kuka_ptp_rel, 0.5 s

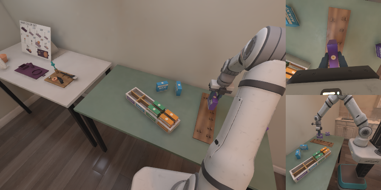R joints 18 37 97 0 45 -15, 596 -177 973, 1 0 -100, -6 -100 0, 29. Torso joints 558. Base. Camera 2 162 1588, 67 10 -74, 15 -99 0

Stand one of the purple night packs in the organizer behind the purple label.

PTP_REL {A1 -12.89, A2 -1.60, A3 0.68, A4 -0.71, A5 1.06, A6 -1.03}
GRIP(26.5)
